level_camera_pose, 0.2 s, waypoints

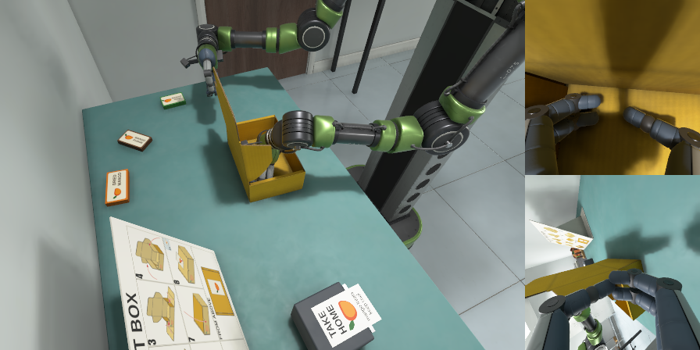R -138 578 766, 15 51 -85, 3 86 51, 0, tips 0 -6 130, 12 5 131, -12 6 130. L -17 709 548, -39 89 -24, -32 11 94, 27, tips 0 21 126, 12 -23 130, -12 -24 128. Base. Camera 714, 2 78 62, 100 -2 0
R465645441515551415503586551000t500500500i500500500m500500500 L496677387461589476468511594027t500500500i500500500m500500500 B500500500

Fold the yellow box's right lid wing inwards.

R465645441515551415503585552000t500513490i500489494m500492495 L496680386462589476468512594024t500498501i500504499m500503501
